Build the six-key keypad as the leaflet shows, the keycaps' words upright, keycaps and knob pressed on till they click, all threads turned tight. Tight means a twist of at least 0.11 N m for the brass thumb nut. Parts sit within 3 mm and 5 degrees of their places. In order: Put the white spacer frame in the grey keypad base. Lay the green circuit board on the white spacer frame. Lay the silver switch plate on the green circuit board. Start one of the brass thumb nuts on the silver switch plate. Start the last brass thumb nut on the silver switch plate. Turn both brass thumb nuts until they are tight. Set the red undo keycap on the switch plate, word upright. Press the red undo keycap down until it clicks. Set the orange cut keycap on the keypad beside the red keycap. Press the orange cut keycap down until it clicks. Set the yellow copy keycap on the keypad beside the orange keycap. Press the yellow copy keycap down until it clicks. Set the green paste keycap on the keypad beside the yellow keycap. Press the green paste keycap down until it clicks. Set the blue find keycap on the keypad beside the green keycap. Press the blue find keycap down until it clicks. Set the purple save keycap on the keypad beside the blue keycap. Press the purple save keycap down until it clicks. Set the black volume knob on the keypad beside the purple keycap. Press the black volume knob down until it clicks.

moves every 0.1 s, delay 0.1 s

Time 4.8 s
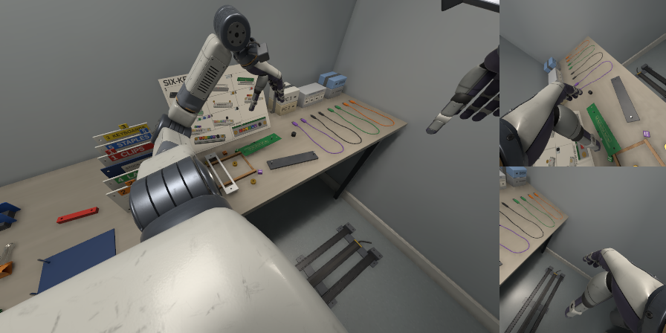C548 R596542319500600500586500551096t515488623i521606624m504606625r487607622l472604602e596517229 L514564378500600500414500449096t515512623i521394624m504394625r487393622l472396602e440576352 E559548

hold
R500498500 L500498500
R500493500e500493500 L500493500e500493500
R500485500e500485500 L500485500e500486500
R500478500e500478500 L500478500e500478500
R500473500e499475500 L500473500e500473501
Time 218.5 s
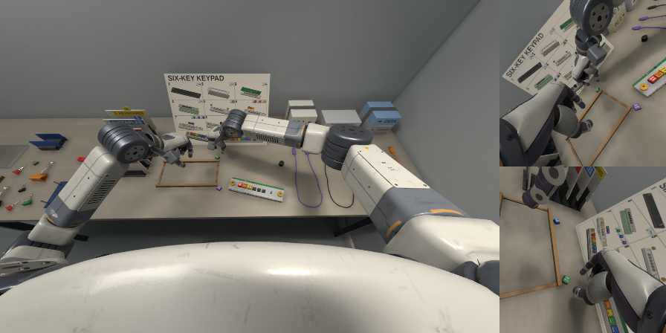C558 R466642362500600500421500561016t515525625i515568625m506544574r490541566l478539560e560580315 L441621331501600499460500408016t515475625i515431625m506457574r490460566l478461559e379601251 E500558

L473532494501503501500
R501500500500501500500 L480523495
L488515497500501500500
L495507499
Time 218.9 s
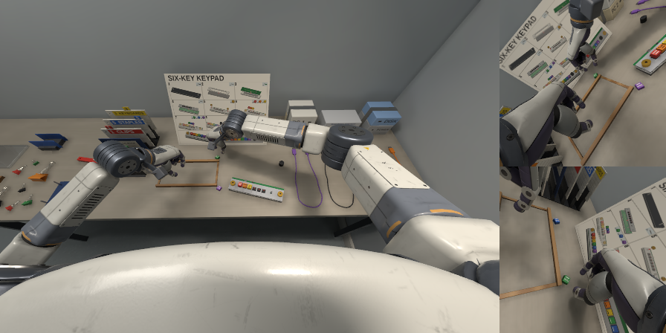C558 R466642362500600500422500562016t515525625i515568625m506544574r490541566l478539560e560580315 L433631329500600500458500409016t515475625i515431625m506457574r490460566l478461559e375597241 E500558

L498503500
hold
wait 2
R498502498
R497505496
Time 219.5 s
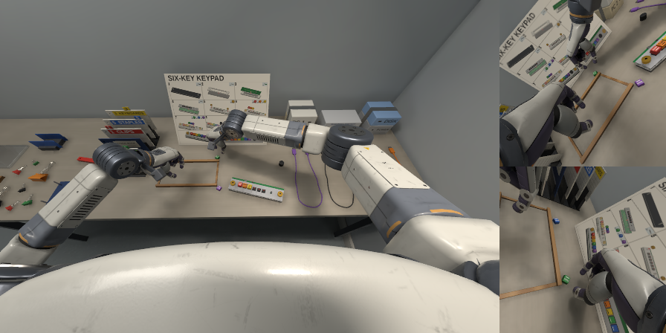C558 R466642362500600500422500562016t515525625i515568625m506544574r490541566l478539560e560580315 L432631329500600500458500409016t515475625i515431625m506457574r490460566l478461559e375597241 E500558

R495510493
R494514492
R495516493
R497516496
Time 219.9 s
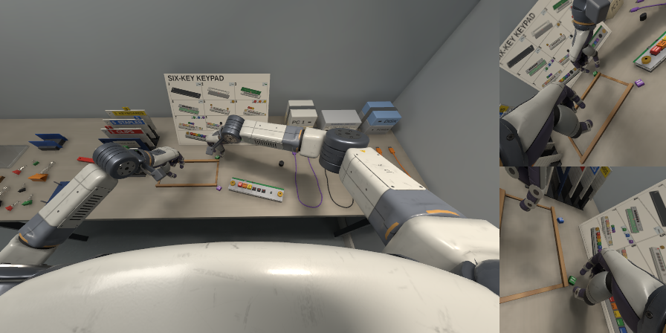C558 R464647359500600500421500562016t515525625i515568625m506544574r490541566l478539560e558583313 L432631329500600500458500409016t515475625i515431625m506457574r490460566l478461559e375597241 E500558

R499512499
R500508500
hold
hold
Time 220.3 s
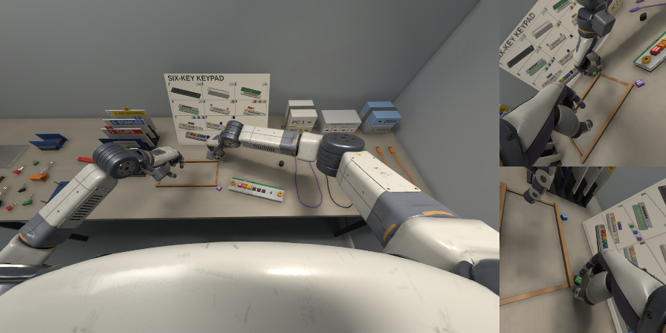C558 R464651359500600500422500562016t515525625i515568625m506544574r490541566l478539560e557585312 L432631329500600500458500409016t515475625i515431625m506457574r490460566l478461559e375597240 E500558

hold
Rt500511500i501489500
Rt500506499i500495499m500500499l500500499
Rt501511497i501490497m500500497r500500497l500500498
R500501500t502515495i502486495l501500497
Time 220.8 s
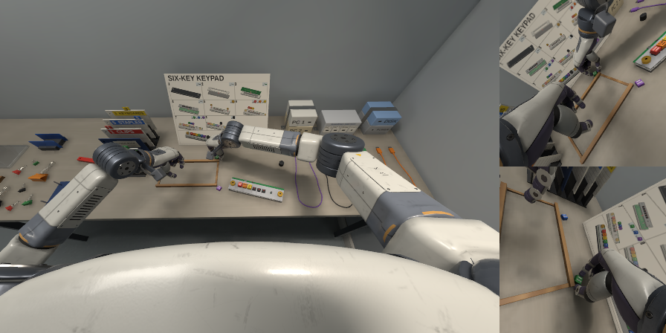C558 R464650359500600500422500562006t515532624i516562625m506544574r490540566l478539559e557585312 L432631329500600500458500409016t515475625i515431625m506457574r490460566l478461559e375597241 E500558

Rm500500497r500500497
Rt501513497m500500497r500500497l501501497
R500498500m500500497
R500496500m500500497r500500497l500500498
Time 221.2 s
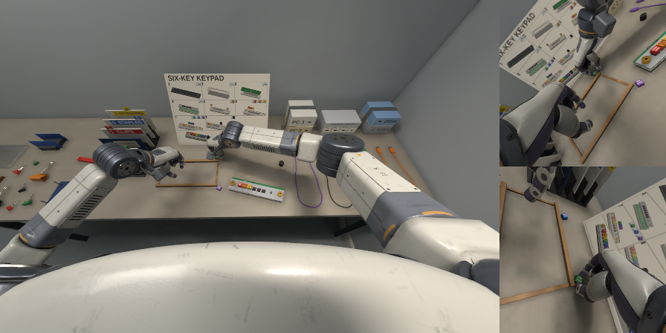C558 R464651359500600500422500562003t515534624i516560625m506544570r490540562l479540556e557585312 L432631329500600500458500409016t515475625i515431625m506457574r490460566l478461559e375597241 E500558

R502490498500496500500m500500497r500500497l500500498
R506484494500491500500
R513478487500481500500m500500497r500501497l500501498
R520476477500469500500
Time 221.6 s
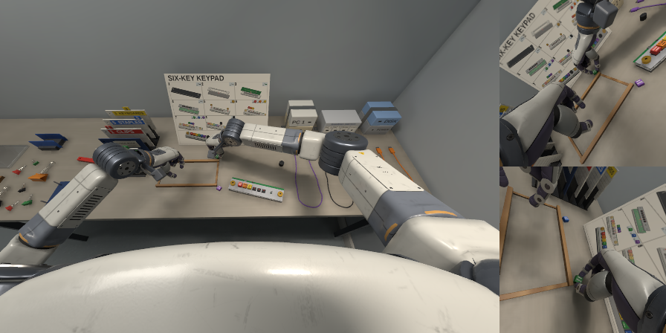C558 R465646357500600500417500555003t515534624i516560625m507544567r491540559l479540553e562582314 L432631329500600500458500409016t515475625i515431625m506457574r490460566l478461559e375597240 E500558

R527478471500459500500m500500497l500501498
R530483468499454500500m500501498r499501499
R530489466499452500500
R531494464499449500500
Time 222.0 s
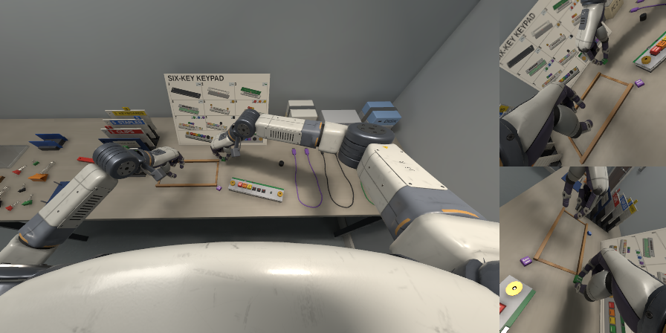C558 R476638346501600501400501504003t515534624i516560625m507545563r490542557l478541551e574578314 L432631329500600500458500409016t515475625i515431625m506457574r490460566l478461559e375597241 E500558

R533498462499446500500e509501497
R535500461499444500500e505499499
R535500461499445500500e501498501
R533501463499448500500m500500499r500501499e499499501
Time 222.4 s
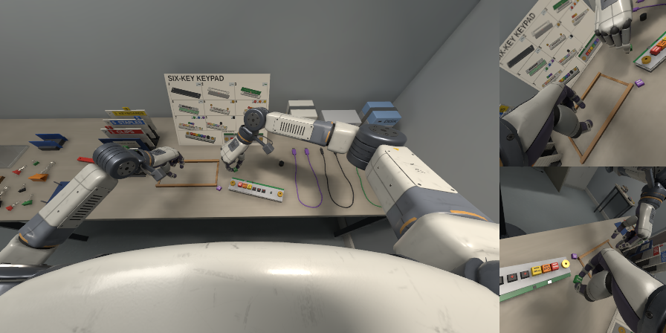C558 R488637331500600501422501437003t515534624i516560625m507545563r490542556l478541551e577578313 L432631329500600500458500409016t515475625i515431625m506457574r490460566l478461559e375597241 E500558

R529501468499454499500e497497502
R522502476499465499500e496497502
R515503484499476499500e496498502
R508504492499488499500
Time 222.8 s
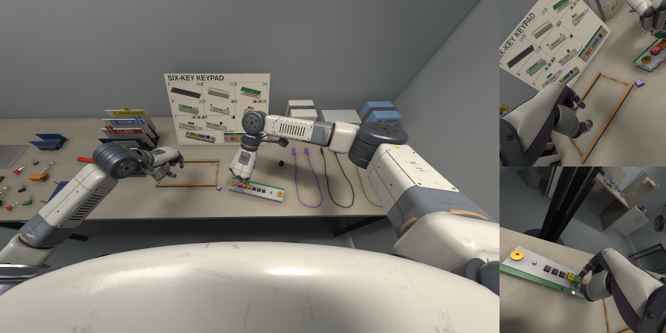C558 R499638320499600501468501405003t515534624i516560625m507545562r490543556l478541551e576577313 L432631329500600500458500409016t515475625i515431625m506457574r490460566l478461559e375597241 E500558

R503504497
hold
hold
hold
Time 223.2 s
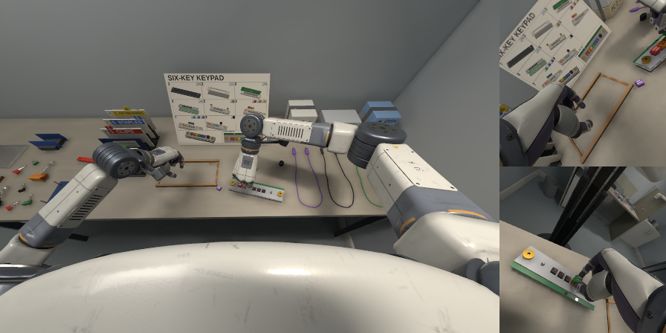C558 R500639319500600500474500403003t515534624i516560625m507545562r490543556l478541551e576577313 L432631329500600500458500409016t515475625i515431625m506457574r490460566l478461559e375597241 E500558

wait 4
R501499499
R502499499
R504498499500501500500
R506498499500502500500
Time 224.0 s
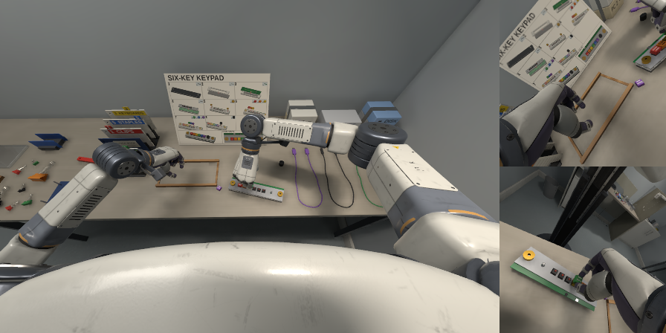C558 R501638318500600500474500404003t515534624i516560625m507545562r490543556l478541551e577577313 L432631329500600500458500409016t515475625i515431625m506457574r490460566l478461559e375597241 E500558

R507500499500502500500
R506503498500502500500
R505507498500502500500
R503509499
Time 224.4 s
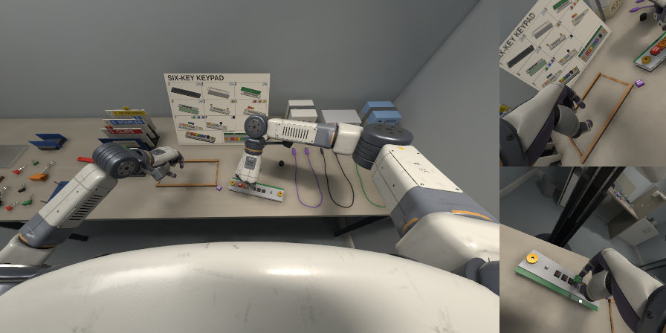C558 R503639318500600500471500404003t515534624i516560625m507545562r490543556l478541551e580577312 L432631329500600500458500409016t515475625i515431625m506457574r490460566l478461559e375597241 E500558

R502510500
R500510500
R500508500
R500505500
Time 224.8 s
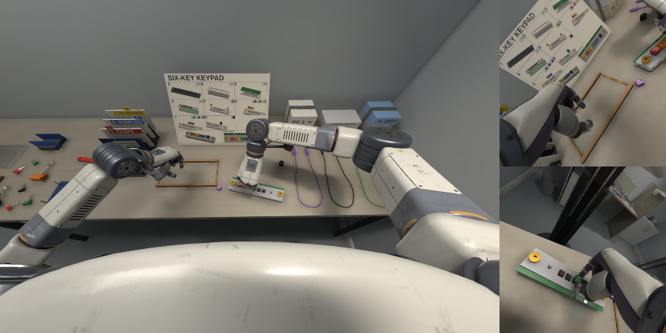C558 R504643317500600500471500404003t515534624i516560625m507545562r490543556l478541551e579579311 L432631329500600500458500409016t515475625i515431625m506457574r490460566l478461559e375597241 E500558

R500502500
hold
hold
R500500500
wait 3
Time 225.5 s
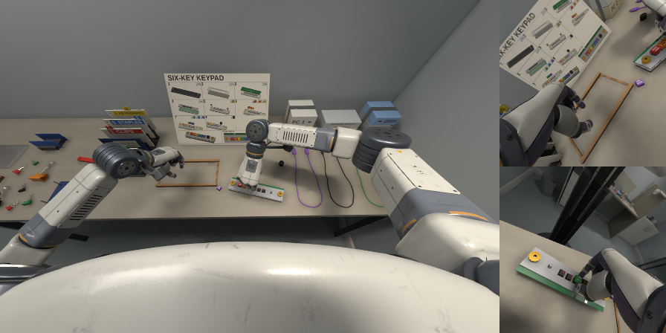C558 R503643317500600500471500404003t515534624i516560625m507545562r490543556l478541551e579579311 L432631329500600500458500409016t515475625i515431625m506457574r490460566l478461559e375597241 E500558

R500500500
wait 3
Rt502509497i501491497
Rt500503499i500497499
Rt500499500i500501500
Rt500497500i500503500
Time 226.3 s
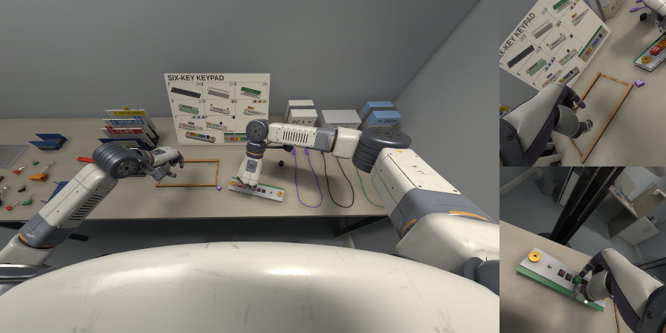C558 R503643317500600500471500404005t515533624i515561625m507545562r490543556l478541551e580579311 L432631329500600500458500409016t515475625i515431625m506457574r490460566l478461559e375597241 E500558

Rt500494500i500505500m500500501r500500501
Rt500492500i500507500m500500502r500497503l501498503
Rt500494500i499504500m500499507r500498506l500498505
Rt500497500r500499504
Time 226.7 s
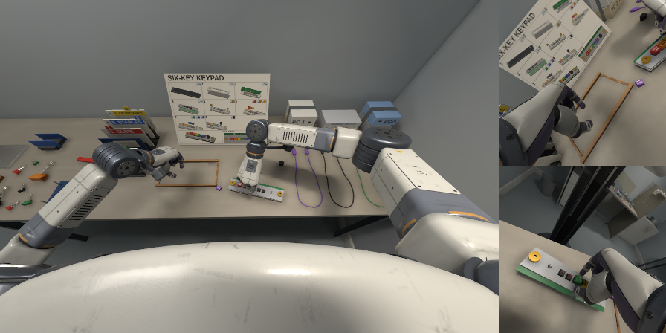C558 R504643317500600500471500404015t514526624i515568625m507544565r490540559l479540554e580579311 L432631329500600500458500409016t515475625i515431625m506457574r490460566l478461559e375597241 E500558

Rm500500506r500500503
R500498500m500500502r500500502l501500502
R500496501m500500502r500500502
R501492503m499500502r500500502l501500502
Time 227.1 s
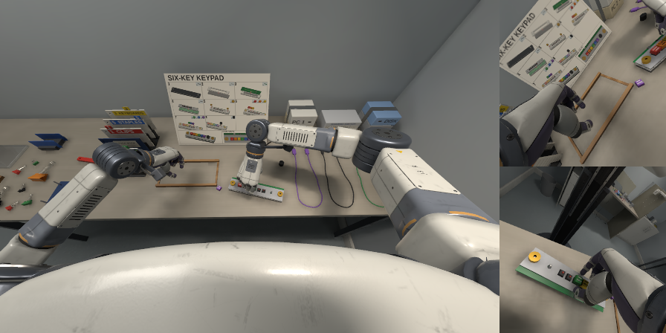C558 R503642318500600500471500404016t514525624i515568625m507544570r490540563l479539557e580579311 L432631329500600500458500409016t515475625i515431625m506457574r490460566l478461559e375597241 E500558

R502490505r500500502l500500502
R503492510m500500502r500500502
R504496512m500500502r500500502l500500501
R503499511m500500502
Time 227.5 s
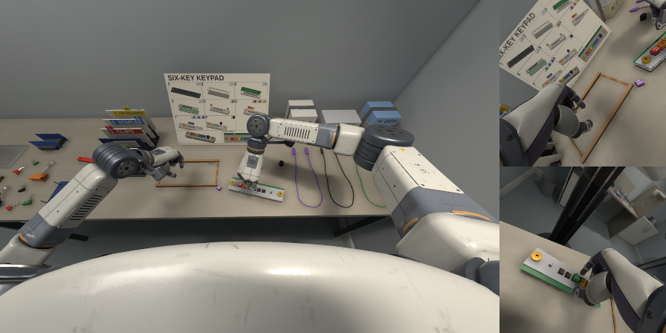C558 R505639321500600500471500404016t514525624i515568625m506543573r490540565l478539559e580577312 L432631329500600500458500409016t515475625i515431625m506457574r490460566l478461559e375597241 E500558

R502500508
R501500504
R501500502
hold
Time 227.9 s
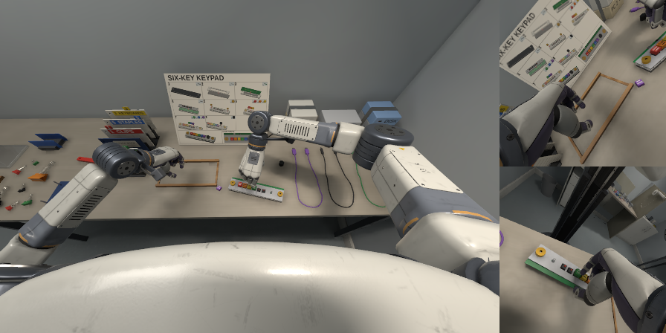C558 R505639323500600500471500404016t514525624i515568625m506543574r490540566l478539559e579577312 L432631329500600500458500409016t515475625i515431625m506457574r490460566l478461559e375597241 E500558

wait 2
R500502500500501500500
R501503500
R501505500
R501506500
R500508500
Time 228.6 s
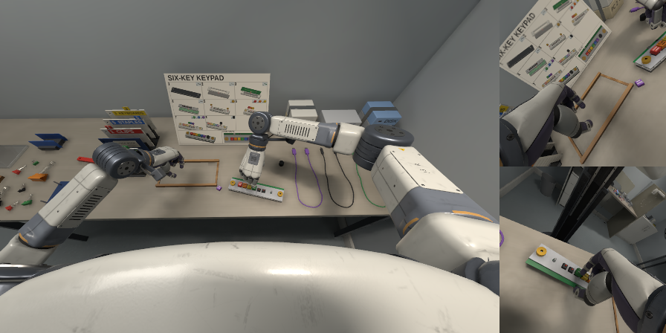C558 R505640323500600500470500405016t514525624i515568625m506543574r490540566l478539559e580578312 L432631329500600500458500409016t515475625i515431625m506457574r490460566l478461559e375597241 E500558

R500510500i500501501
R500512500
R501513501
R501515501i500504502
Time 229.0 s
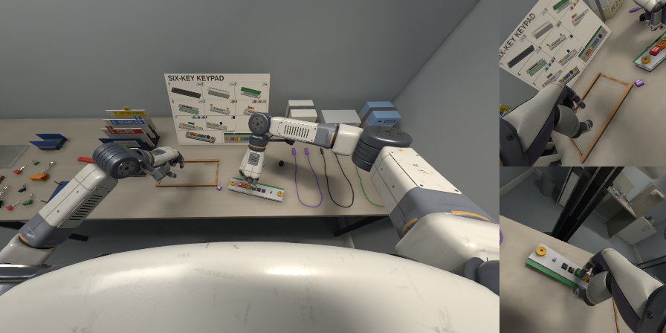C558 R505641323499600499470499405014t514525624i516565624m506543574r490540566l478539559e579579312 L432631329500600500458500409016t515475625i515431625m506457574r490460566l478461559e375597241 E500558

Ri499505502
Ri499506502
R502515502i499508502
Ri499509503
Ri498509503
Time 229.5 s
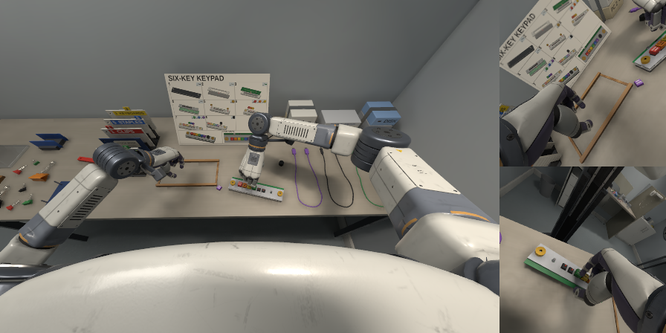C558 R505641323499600499470498405014t514525624i516564624m506544574r490540566l478539559e579579313 L432631329500600500458500409016t515475625i515431625m506457574r490460566l478461559e375597241 E500558

Ri498510503
R502514502i498511502 L500499504500501500500
R502511502i498512502 L499495507500502500500
R502504501i498512502 L497489512500505500500
R503494500i498512502 L495482517500509500500
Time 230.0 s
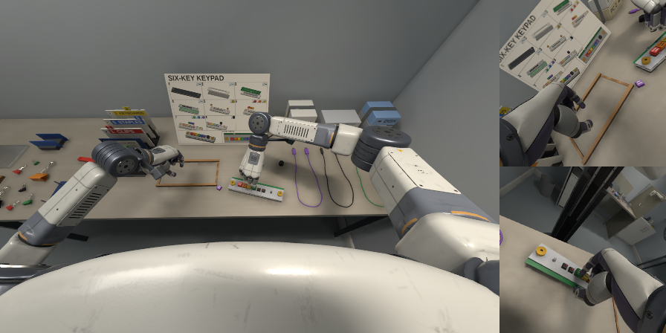C558 R505641324499600499470499405015t514525624i515567625m506544574r490540566l478539559e579578312 L432629331500600500455500411016t515475625i515431625m506457574r490460566l478461559e374596243 E500558

R507482500501501499500i498511502e511488501 L493475523500512500500
R513470501501503500500i499504500e518482501 L492468526500514500500
R521465502501504500500i501494499e525480498 L492465527500515500500
R527465503500506500500i501492498e530481494 L492464527500516500500
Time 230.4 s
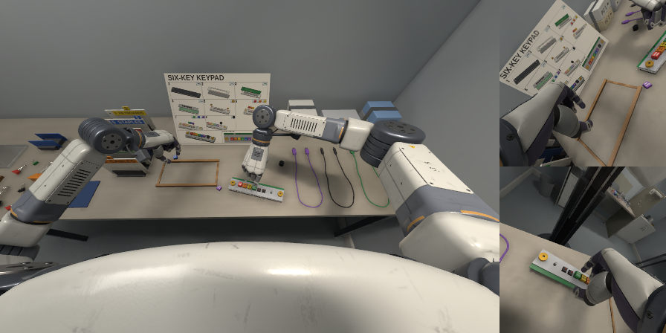C558 R509633323500600500467500405020t514525624i514576627m506544574r490540566l478539559e583574312 L430619339500600500442500419016t515475625i515431625m506457574r490460566l478461559e373592251 E500558

R532465504500506500500 L492465527500516500500
R533466505499507500500 L491467525500516500500
R534470504499507500500i500498500 L491473523500516500500
R533477504500507500500 L491480521500516500500
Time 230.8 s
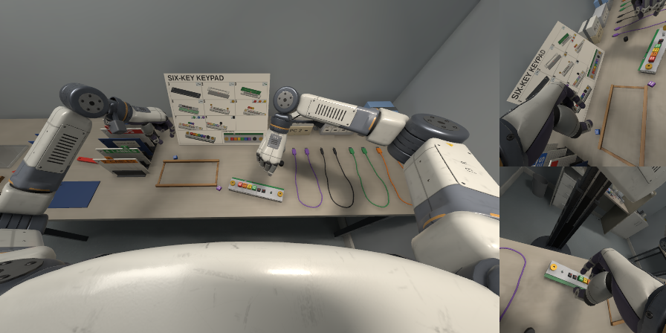C558 R523618325500600500458500409017t514525624i515569625m506544574r490540566l478539559e598566307 L426605350500600500423500436016t515475625i515431625m506457574r490460566l478461559e375587268 E500558

R534488504500506500500 L492490519500516500500
R534501504500506500500 L492501517500516500500
R534514504500507500500e522501483 L492514515500515500500
R533525504500507499500e520502483 L491525513500513500500
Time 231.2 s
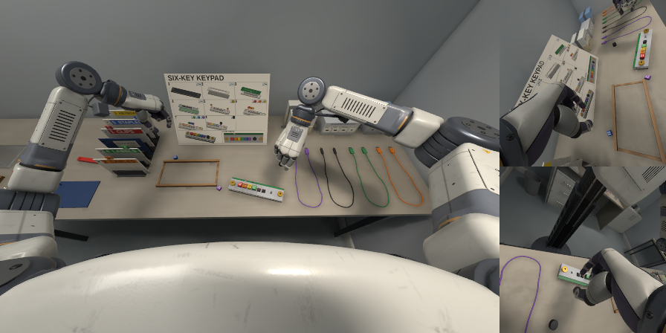C558 R536617327499600500450500413016t514525624i515569625m506544574r490540566l478539559e609565301 L422604357500600500411500454016t515475625i515431625m506457574r490460566l478461559e379586276 E500558

R532531504500507499500 L491532511500511500500
R529532504500506500500 L491538509500508500500
R523527503500504500500 L492540507500505500500
R515519502500503500500 L491541506
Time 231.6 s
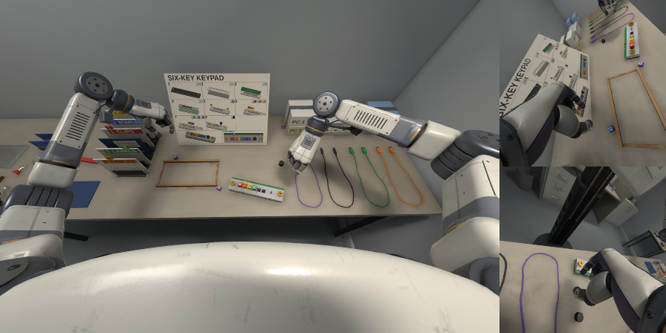C558 R548628328500600500443500418016t514525624i515569625m506544574r490540566l478539559e614567294 L419618361501600499406500465016t515475625i515431625m506457574r490460566l478461559e383589278 E500558

R508510501 L491540505
R503504500 L491541503
L491539502
L493535501
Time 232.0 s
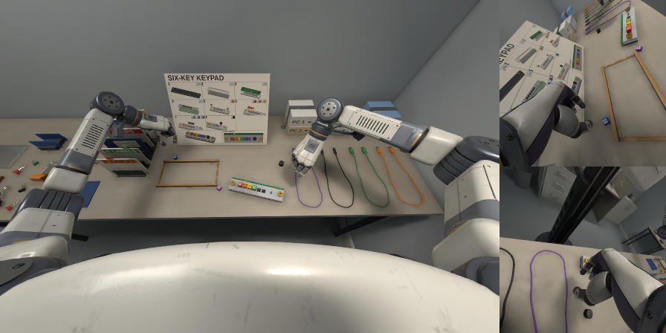C558 R550631328500600500442500418016t514525624i515569625m506544574r490540566l478539559e615568293 L416634362501600500406501465016t515475625i515431625m506457574r490460566l478461559e385594277 E500558

L494527501
L496518501
L498510501
hold
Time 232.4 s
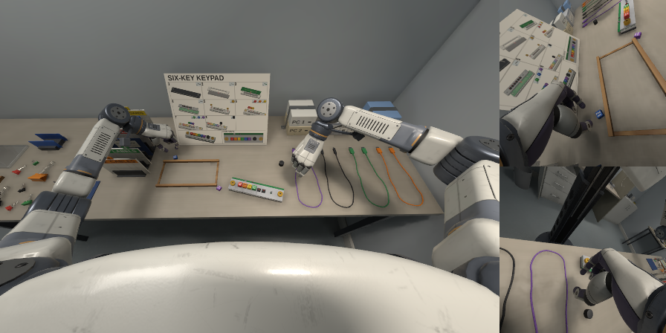C558 R550631328500600500442500418016t514525624i515569625m506544574r490540566l478539559e615568293 L414642363501600500406500465016t515475625i515431625m506457574r490460566l478461559e387596277 E500558

L500501500
hold
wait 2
L501501497504500502500
L502504494508500504500
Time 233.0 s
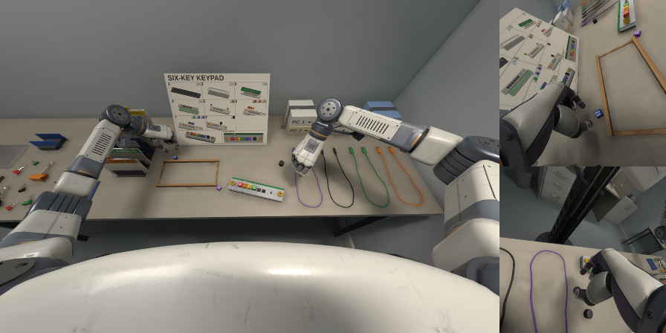C558 R550631328500600500442500418016t514525624i515569625m506544574r490540566l478539559e615568293 L414642363500600500406500465016t515475625i515431625m506457574r490460566l478461559e386596276 E500558

L503509490514500505500
L503513488516500506500
L503515490514500505500
L502515494508500503500
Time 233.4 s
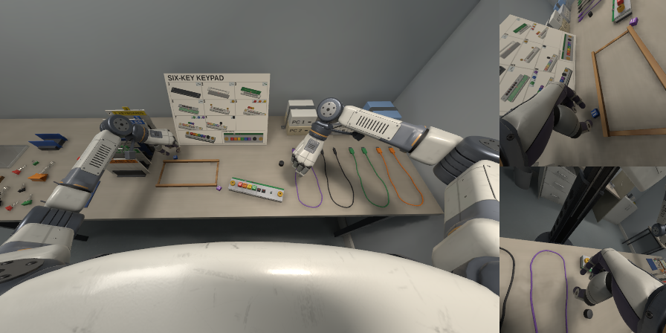C558 R550631328500600500442500418016t514525624i515569625m506544574r490540566l478539559e615568293 L415646360493598518406500465016t515475625i515431625m506457574r490460566l478461559e383599264 E500558

L501512498
L501508500501500500500
L500504500
L500502500
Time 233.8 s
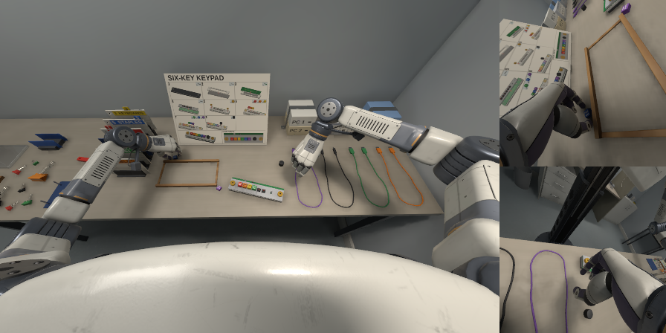C558 R550631328500600500442500418016t514525624i515569625m506544574r490540566l478539559e615568293 L415650359491597523406500465016t515475625i515431625m506457574r490460566l478461559e383601262 E500558

hold
hold
Lt500494500i500506500
Lt500498500i500504500
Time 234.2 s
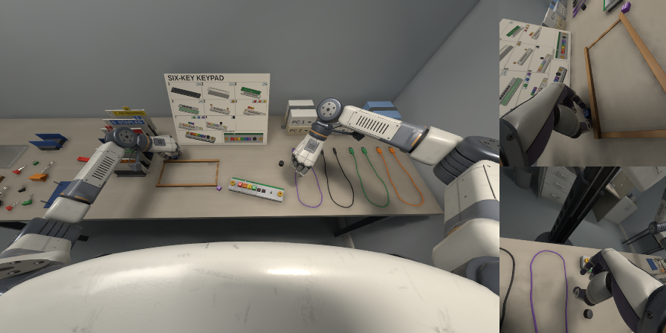C558 R550631328500600500442500418016t514525624i515569625m506544574r490540566l478539559e615568293 L415650359491597523406500465014t515474625i515433626m506457574r490460566l478461559e383601262 E500558

Lt500493498i501507498m500500499r500500499l501500499
Lt501487497i502511497m500500497r500500497l501500497
L500500500t501486496i502512496m500500497
L500497500m500500497r500500497l501500497
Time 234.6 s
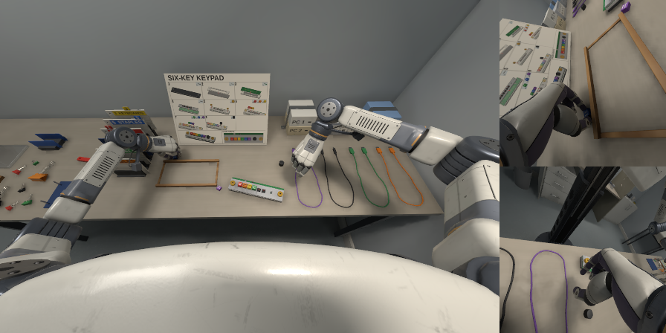C558 R550631328500600500442500418016t514525624i515569625m506544574r490540566l478539559e615568293 L415650359491597523406500465003t515466623i516440624m507457572r490460563l479461557e383601262 E500558

L501494499500499500500t501490497i501510497m500500497r500500497l501499497
L507487497499497500500m500500497
L516481493499495500500m500500497r500500497l500500498
L530476487498492499500t502489497i502511497m500500497l500500498
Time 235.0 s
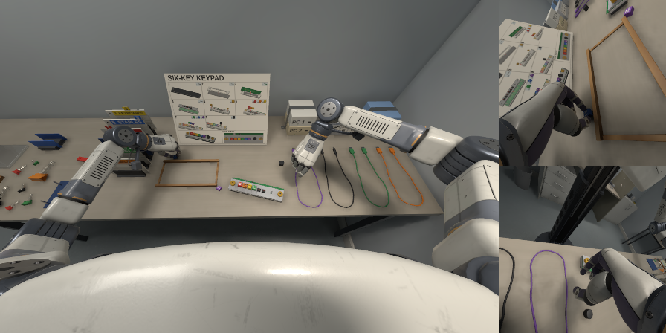C558 R550631328500600500442500418016t514525624i515569625m506544574r490540566l478539559e615568293 L418646357491597522408500462003t515466623i516440624m507457568r490460560l479460554e382600261 E500558

L542476481497488498500m500500497r500499497
L553480477496485498500
L560487474496483498500t501488496m500500497l500499499
L563493473496482497500
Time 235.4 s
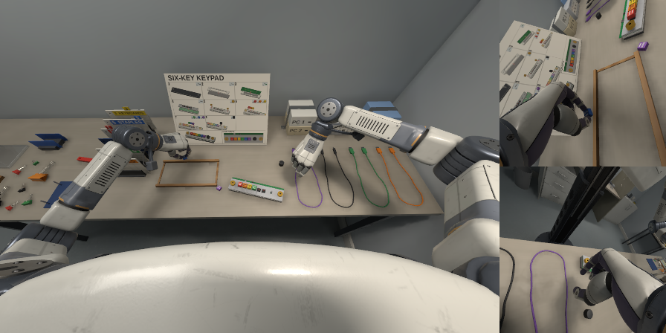C558 R550631328500600500442500418016t514525624i515569625m506544574r490540566l478539559e615568293 L437638349489598516416499445003t515466624i516440625m507457565r490459558l479460552e383602259 E500558

L563498472496481496500m500499498r500499499l500499499e531530497
L562500472496481496500e538534498
L562500472496481496500e545534499
L562500473497481496500i501512496m500499500r499499499l500499499
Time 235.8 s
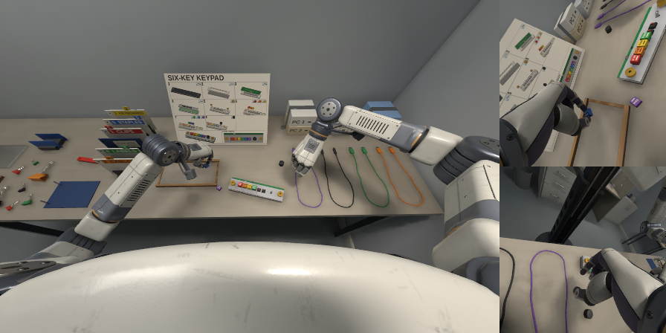C558 R550631328500600500442500418016t514525624i515569625m506544574r490540566l478539559e615568293 L461637337491599508433500426003t515466623i516440625m507456563r490458557l478459551e397614258 E500558

L562500473497481496500
L561500472497482496500
L560500473497482496500
L558500474498483496500
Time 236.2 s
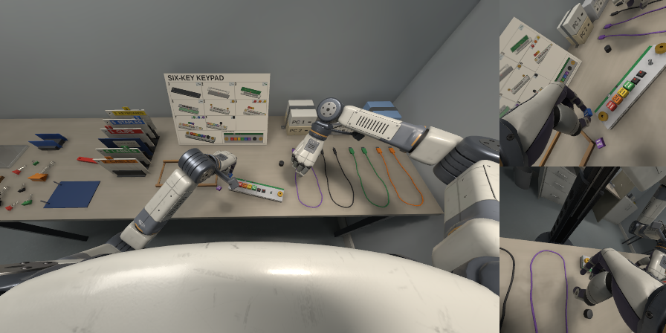C558 R550631328500600500442500418016t514525624i515569625m506544574r490540566l478539559e615568293 L486638326496600502453500412003t515466623i516440625m507455563r490458556l478458551e419625256 E500558

L553500476498484497500e544510501
L541501481499488498500e524502510
L527503488500492498500e510499513
L513505494500495499500e503499506
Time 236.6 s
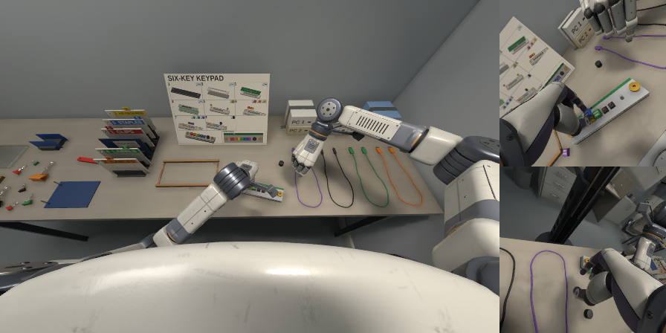C558 R550631328500600500442500418016t514525624i515569625m506544574r490540566l478539559e615568293 L503638318499600500470500405003t515466623i516440625m507455563r490458556l478458551e431628258 E500558

L505504498e501500502
hold
hold
hold
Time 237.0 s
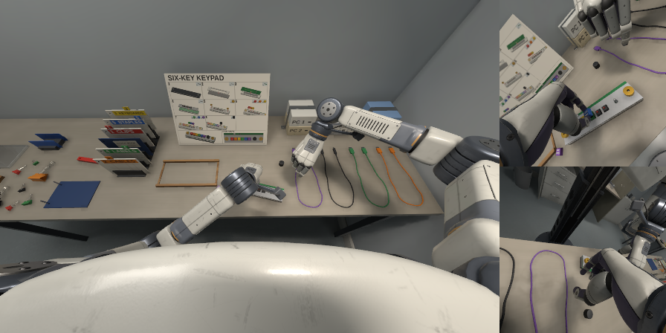C558 R550631328500600500442500418016t514525624i515569625m506544574r490540566l478539559e615568293 L504639318499600500472500404003t515466623i516440625m507455563r490458556l478458551e432628259 E500558

hold
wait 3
L501499499500500501500
L503498499502500503500
L506497498504500506500
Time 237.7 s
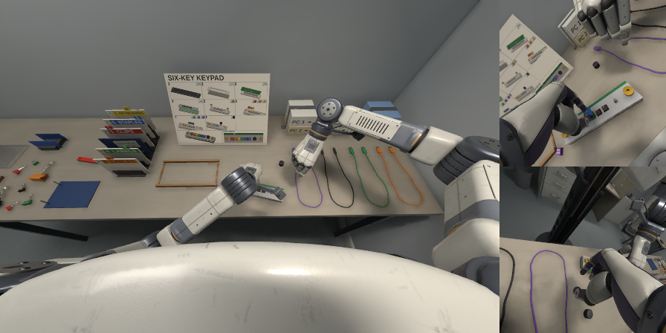C558 R550631328500600500442500418016t514525624i515569625m506544574r490540566l478539559e615568293 L505639317498600501472501404003t515466623i516440625m507455563r490458556l478458551e432628259 E500558

L508498497505500509500
L510500496506499511500
L510503496506499512500
L508507497505499509500
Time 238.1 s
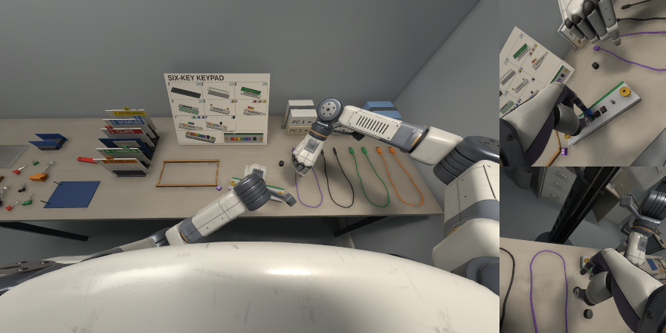C558 R550631328500600500442500418016t514525624i515569625m506544574r490540566l478539559e615568293 L507639316484598509472504404003t515466623i516440625m507455563r490458556l478458551e438628262 E500558

L505510498503500506500
L502510499
L500510499
L500507500
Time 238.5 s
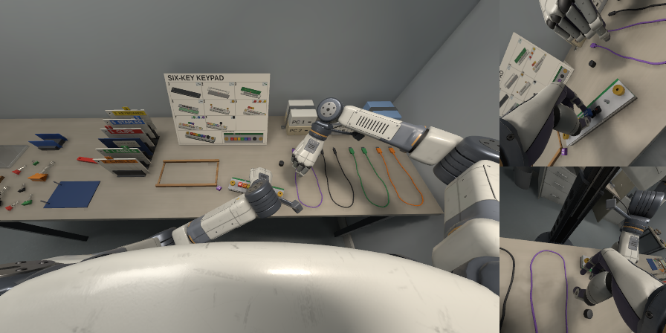C558 R550631328500600500442500418016t514525624i515569625m506544574r490540566l478539559e615568293 L509642316479597511472505404003t515466623i516440625m507455563r490458556l478458551e439628261 E500558

L500505500
L500503500
hold
Lt502489497r500499500
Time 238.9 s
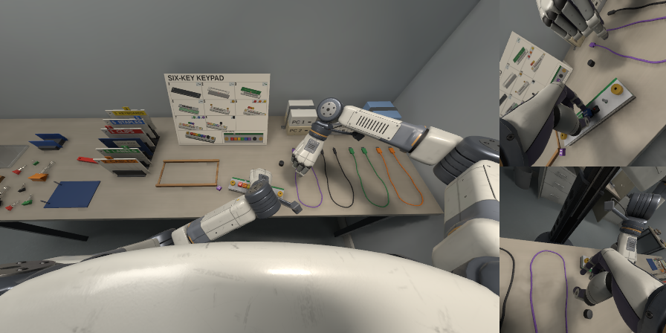C558 R550631328500600500442500418016t514525624i515569625m506544574r490540566l478539559e615568293 L509643316479597512472506404003t514466623i516440625m507455563r490458556l478458551e439628261 E500558

hold
hold
L500500500500500500500
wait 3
L500500500
